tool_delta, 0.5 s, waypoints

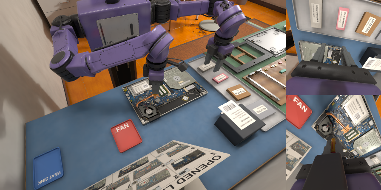R 32 454 392, 0 100 0, 8 0 100, 16. L 304 469 540, 0 100 0, 46 0 -89, 50. Base. Camera 1390, -3 78 62, 100 4 0

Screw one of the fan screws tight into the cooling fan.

R500500509500500540484 L500500500500500501500 B500500500
